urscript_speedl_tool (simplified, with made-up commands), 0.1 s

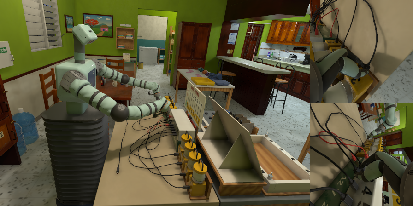R 130 557 1068, 42 91 4, -8 0 100, 3, tips 13 28 104, 13 49 105, 5 38 53. L 95 633 1476, 39 85 35, -8 -34 94, 2, tips 14 -28 105, 14 -49 105, 6 -37 53. Base. Camera 676, 2 37 93, 100 -6 0

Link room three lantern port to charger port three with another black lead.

right: speedl(in_tool([-0.024, 0.001, 0.022, 0.00, 0.00, 0.00]), a=5)
right: rq_move(254)
right: set_thumb([0.000, 0.000, 0.000])
right: set_index([0.000, 0.000, 0.000])
right: set_middle([0.000, 0.000, 0.000])
left: speedl(in_tool([-0.026, 0.001, 0.008, 0.00, 0.00, 0.00]), a=5)
left: rq_move(255)
left: set_thumb([0.000, 0.000, 0.000])
left: set_index([0.000, 0.000, 0.000])
left: set_middle([0.000, 0.000, 0.000])
set_base([0.000, 0.000, 0.00])
